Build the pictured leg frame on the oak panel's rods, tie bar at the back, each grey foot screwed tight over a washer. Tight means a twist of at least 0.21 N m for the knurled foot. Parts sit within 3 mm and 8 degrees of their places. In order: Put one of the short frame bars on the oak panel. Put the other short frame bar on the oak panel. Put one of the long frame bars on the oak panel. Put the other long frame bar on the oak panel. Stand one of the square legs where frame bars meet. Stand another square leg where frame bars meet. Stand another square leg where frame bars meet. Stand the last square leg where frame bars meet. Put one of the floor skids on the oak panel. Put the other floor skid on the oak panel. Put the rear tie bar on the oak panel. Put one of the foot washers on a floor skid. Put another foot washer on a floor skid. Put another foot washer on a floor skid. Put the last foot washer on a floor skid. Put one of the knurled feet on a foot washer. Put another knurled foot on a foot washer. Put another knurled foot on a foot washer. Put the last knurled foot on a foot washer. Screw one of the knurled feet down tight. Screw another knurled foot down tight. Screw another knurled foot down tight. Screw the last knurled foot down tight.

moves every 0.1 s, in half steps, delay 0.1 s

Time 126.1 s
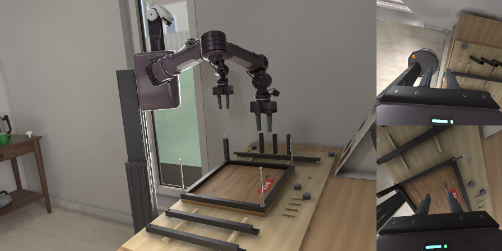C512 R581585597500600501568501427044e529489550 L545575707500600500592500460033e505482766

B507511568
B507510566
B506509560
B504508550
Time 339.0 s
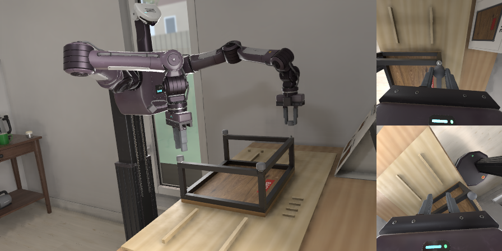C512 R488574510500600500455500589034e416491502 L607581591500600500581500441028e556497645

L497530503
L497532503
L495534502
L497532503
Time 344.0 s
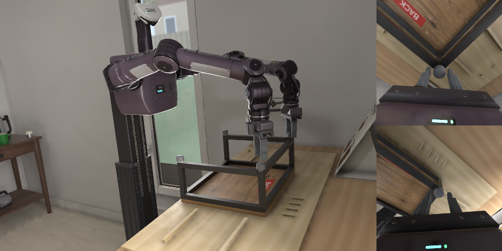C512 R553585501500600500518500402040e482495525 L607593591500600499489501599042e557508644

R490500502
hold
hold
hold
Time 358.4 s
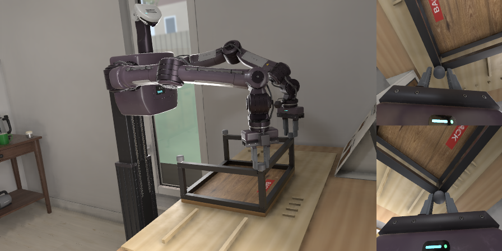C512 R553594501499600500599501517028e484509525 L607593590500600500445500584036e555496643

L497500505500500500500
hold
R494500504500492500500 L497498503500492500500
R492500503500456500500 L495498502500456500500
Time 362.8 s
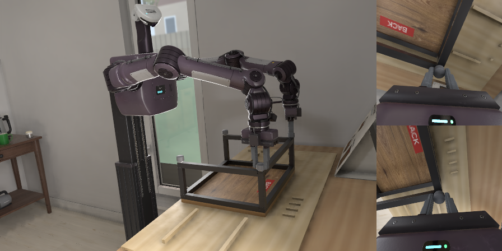C512 R553593501500600500567500426028e483502524 L607593591500600500542500591028e557506645

R497498503500604500500e514538509 L495498502500604500500
R497498503500604500500 L495498502500604500500
R497498503500604500500e513522510 L495498502500604500500
R497498503500604500500e513508510 L493498501500606500500
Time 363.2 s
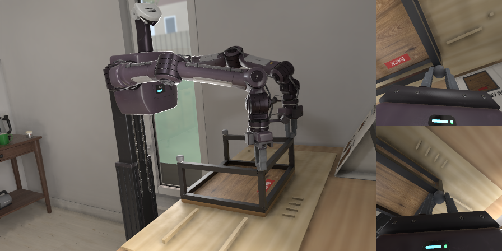C512 R553593501500600500494500400028e483506524 L607593591500600499594500533028e556501644

R497498503501604498500 L493498501500606500500e496504485
R497498503498604499500e511506514 L493498501500604500500
R497498503498602499500 L493498501500604500500e496510485
R497498503500602500500e512504512 L493498501500604500500e500514487
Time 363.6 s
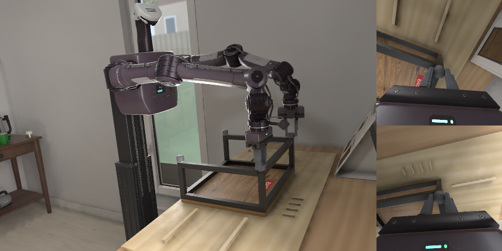C512 R553594501500600500425499434028e483507524 L607593591500600500589500455028e556500643

R497496503501604498500 L493498501500604500500e497512488
R497496503498604499500e513506510 L493498501500604500500
R497496503498604499500e513504515 L493498501498604499500e496504489
R497496503500602500500e513504515 L493498501500604500500e500512487
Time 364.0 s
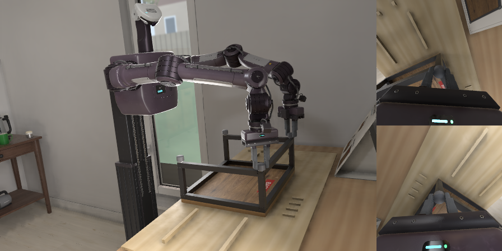C512 R553594501500600499400500506028e483506524 L607593591500600500530500405028e556500643

R497496503501602498500 L493498501499604502500e499514488
R497496503498604499500e511508514 L493498501499604502500e500512487
R497496503500604500500e514504517 L493498501500604500500e498510486
R497496503500604500500e516504514 L495498502500604500500
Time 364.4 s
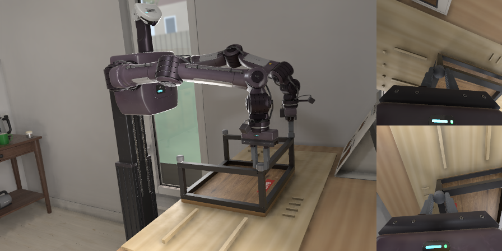C512 R553594501499600500434500575028e483506524 L607593591500600500453500412028e556501643

R497496503500602500500 L495498502500604500500e497508488
R497496503498602499500e513510515 L495498502500604500500
R497496503498604499500e508504510 L495498502500604500500e498508486
R497496503501604498500e510504511 L495498502500604500500e498514490
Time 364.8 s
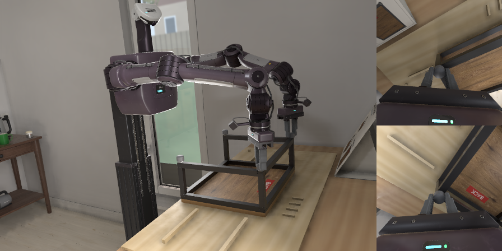C512 R553594501499600500506500600028e484507525 L607593591500600500404500472028e556500643

R497496503501604498500 L495498502500604500500e497514488
R497496503498602499500e513508510 L495498502500604500500
R497496503498602499500 L495498502499604502500
R497496503501604498500 L495498502500604500500
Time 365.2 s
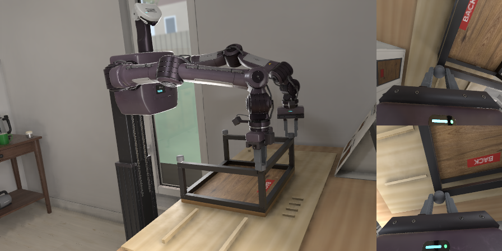C512 R553594501499600500575501566028e484508525 L607593591500600500413500550028e556498643

R497496503501596498500 L495496502500596500500
R497496503501560498500 L495496502500560500500
hold
hold
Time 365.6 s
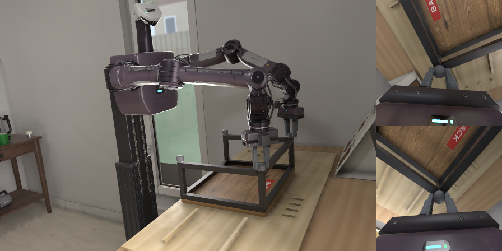C512 R553594501499600501599501515028e484510525 L607593591500600500453500589028e555495642

hold
R497496503498500499508 L495496502500498500508
hold
hold
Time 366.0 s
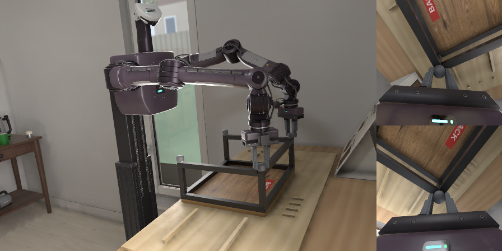C512 R553594501499600500599501515028e484510525 L607593591500600500454500589035e555495642

hold
hold
L497500503500500500500
R492498503500476500500 L497500503500480500500e502522492
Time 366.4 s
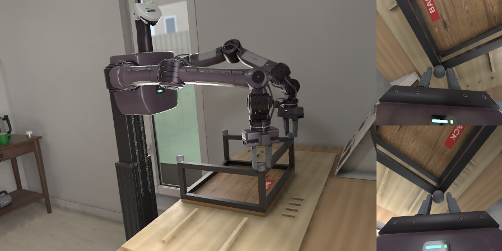C512 R553593501499600500599500515036e484510525 L607593591500600500453500588036e555495642

R492498503500434500500 L497500503500444500500
R492498503501406498500e504488506 L496498505500420500500
R491500505500398500500 L496498505500412500500
R492498503500398500500 L497498503500412500500
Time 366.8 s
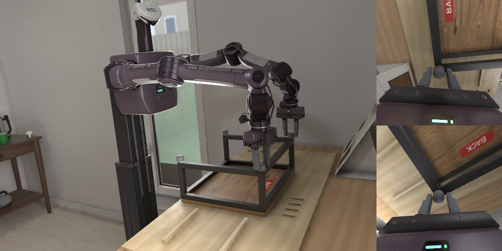C512 R553593501500600500571500570036e484507524 L607593591500600500415500552036e556499643

R494498504500398500500 L497500503500412500500
R495498502500398500500e509482513 L497498503500412500500
R494500504500398500500 L494500504500414500500
R494496504500398500500e508494510 L494498504500414500500
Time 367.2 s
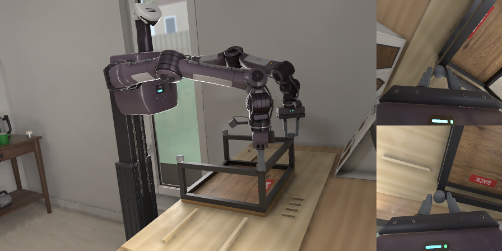C512 R553594501499600500501500600036e484502525 L607593590500600500401500488036e557504644

R495496502500398500500e508504506 L496498505500412500500
R493500501500400500500e508514506 L497498503500412500500e497514483
R495500502500400500500 L497500503500412500500
R495500502500398500500e509508509 L495498502500414500500e494506484
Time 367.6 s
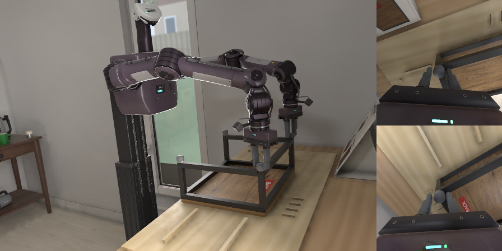C512 R553593501500600500430500572036e483501525 L607593590500600500430500428036e557506644

R495498502500396500500 L494498504500414500500e497504488
R495498502500398500500e507510508 L494496504500412500500e496504485
R497498503500398500500e509514504 L494500504500412500500
R495500502500398500500e507512508 L495498502500414500500e497504483
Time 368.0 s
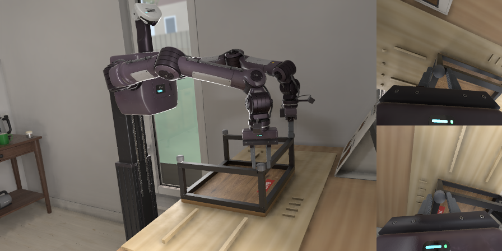C512 R553593501500600500400500501036e483501525 L607593590500600499490499401036e557506644

R495498502500398500500e509510509 L494500504500412500500
R495498502500398500500 L495498502500412500500e496508485
R495498502500398500500e509506509 L496500505500412500500
R496498505501398498500e507514508 L496498505500412500500e495504487
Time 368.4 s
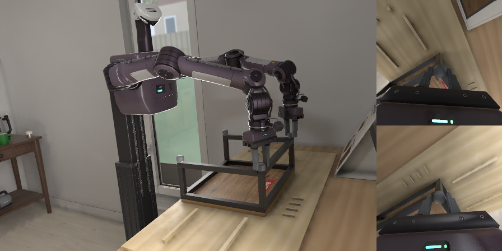C512 R553593501500600500429500430036e483501525 L607593590500600499554499416036e557507644

R495500502500398500500e508512506 L493498506499412502500
R495498502500398500500e511510510 L495496502500412500500e492502483
R495498502500398500500e511512510 L496500505502412501500e494502480
R495500502500398500500 L495498502500414500500
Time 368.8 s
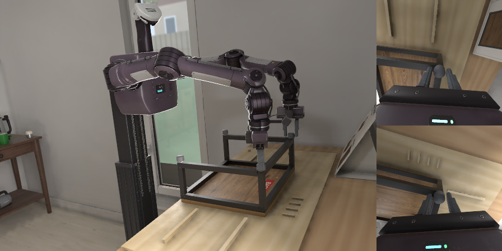C512 R553593501500600500499500400036e483501524 L607593591500600500595500468036e557506644

R495498502500398500500e510510511 L495498502500414500500e498506486
R496496505500398500500 L496500505500412500500
R494500504500398500500e511510510 L497498503500412500500e494506484
R495498502500420500500 L494500504499432502500
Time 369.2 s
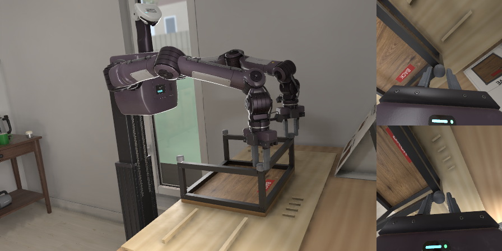C512 R553593501500600500570500429036e483501524 L607593591500600499594500534036e557506644

R493500501500462500500 L495496502500468500500
hold
hold
R495498502500502500489 L494498504500500500489
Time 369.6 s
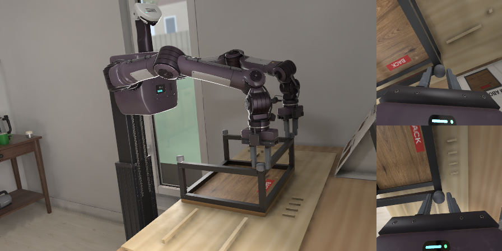C512 R553593501500600500581500441036e483500524 L607593590500600499588500547036e557506644

hold
hold
L496500505
hold
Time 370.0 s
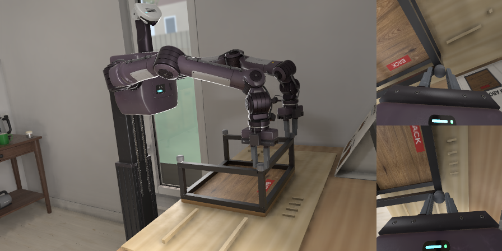C512 R553593501500600500581500441028e483500525 L607593591500600499588500547028e557506644

hold
R497500503500524500500 L492500503500522500500
R497500503500566500500 L492500503500558500500
R497500503500594500500 L494500504500580500500
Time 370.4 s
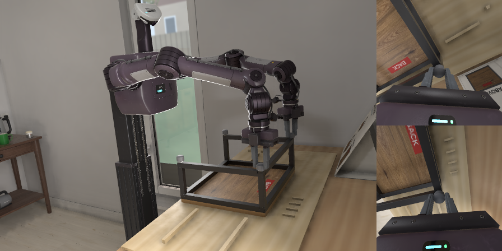C512 R553593501500600500565500424028e483502524 L607593591500600499596500528028e557505644

R497500503501602498500 L494500504500588500500
R497500503501604498500 L494500504500590500500
R497498503500606500500 L495500502500590500500
R495498502500606500500e509518513 L495500502500590500500
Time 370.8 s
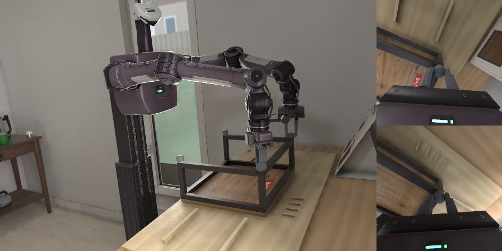C512 R553593501500600500492500400028e483506524 L607593591500600499593500463028e556502644

R497498503500604500500e512508512 L494500504500590500500
R497498503500604500500e510504511 L494498504500588500500e496502485
R497498503498604499500 L495498502500588500500
R497498503498602499500e510508511 L495498502500588500500e497508488
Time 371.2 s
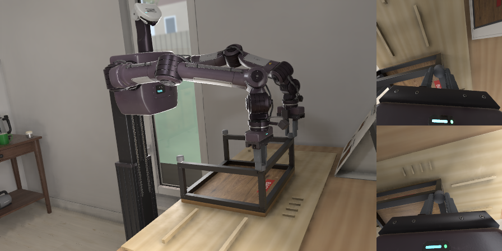C512 R553593501500600500423500436028e483507524 L607593591499600500548500412028e556500643

R497498503500602500500e514504513 L495498502500588500500
R497498503500604500500e511504514 L495498502500588500500e500512487
R497498503498604499500 L495498502498588499500
R497498503498604499500e512508512 L495498502498588499500e496508489
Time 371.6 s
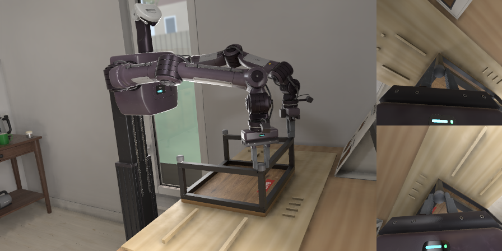C512 R553593501500600500400500509028e483507524 L607593591500600500483500401028e556500643

R497498503500604500500e513504515 L495498502500588500500e500514487
R497498503500602500500e514504513 L495498502500586500500
R497498503501602498500 L495498502500588500500e497510488
R497498503500602500500e515510511 L495498502500588500500
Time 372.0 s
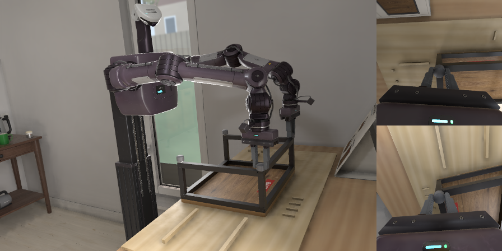C512 R553593501499600500436500577028e483507524 L607593591500600500425500434028e556501643

R497498503498604499500e511504514 L495498502500588500500
R497498503498604499500 L495498502500588500500e496510485
R497498503501604498500e510510511 L496498500500588500500
R497498503501604498500e511502514 L494498499499588502500e496512489
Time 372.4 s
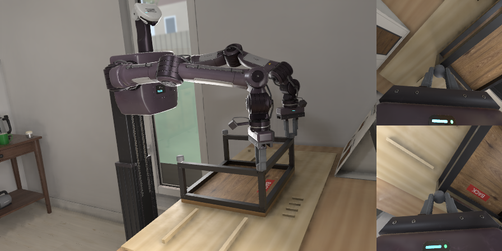C512 R553593501499600500510500599028e484507524 L607593591500600500400500496028e556500643

R497498503498604499500 L493498501499588502500e500518491
R497498503498602499500e509508513 L493498501500586500500
R497498503501602498500 L493498501500588500500
R497498503501604498500 L493498501499588502500
